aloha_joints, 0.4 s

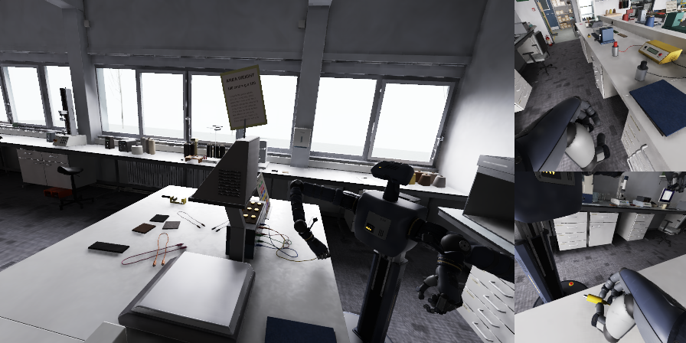R joints 102 51 -125 113 -41 56 126, 324 -145 20, -47 -5 -88, -11 99 0, 1, tips 17 35 106, 18 58 107, 7 44 70, -10 40 62, -21 39 56. L joints 130 88 -108 130 -108 83 -78, 460 363 222, 31 -37 -88, -64 -76 10, 7, tips 17 -31 106, 18 -63 108, 7 -44 74, -10 -40 66, -21 -39 60. Torso joints 721. Base. Camera 1225 568 761, -50 -83 -25, -87 49 7
[2.270, 1.541, -1.882, 2.272, -1.890, 1.457, -1.362, 0.08, 0.017, -0.031, 0.106, 0.018, -0.063, 0.108, 0.007, -0.044, 0.074, -0.010, -0.040, 0.066, -0.021, -0.039, 0.060, 1.779, 0.882, -2.187, 1.981, -0.718, 0.970, 2.204, 0.01, 0.017, 0.035, 0.106, 0.018, 0.058, 0.107, 0.007, 0.044, 0.070, -0.010, 0.040, 0.062, -0.021, 0.039, 0.056, 0.721, 0.000, 0.000, 0.000]

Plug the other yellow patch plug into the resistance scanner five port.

[2.270, 1.542, -1.882, 2.273, -1.890, 1.457, -1.362, 0.08, 0.017, -0.031, 0.106, 0.017, -0.063, 0.108, 0.007, -0.044, 0.074, -0.010, -0.040, 0.066, -0.021, -0.039, 0.060, 1.802, 0.888, -2.179, 1.992, -0.709, 0.988, 2.220, 0.00, 0.018, 0.038, 0.104, 0.019, 0.054, 0.106, 0.007, 0.044, 0.065, -0.010, 0.041, 0.058, -0.021, 0.040, 0.054, 0.721, 0.000, 0.000, 0.000]
